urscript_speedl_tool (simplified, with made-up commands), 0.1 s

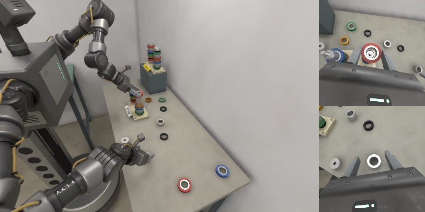R -60 602 415, 39 71 59, 84 0 -54, 72. L -122 485 744, 69 71 15, 21 0 -98, 56. Base. Camera 667, 1 62 78, 100 -1 0

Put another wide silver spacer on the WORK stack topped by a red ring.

right: speedl(in_tool([0.000, 0.000, 0.000, 0.00, 0.00, 0.00]), a=5)
right: rq_move(87)
left: speedl(in_tool([-0.004, 0.002, 0.006, 0.00, 0.00, 0.00]), a=5)
left: rq_move(147)
set_base([0.000, 0.000, 0.00])
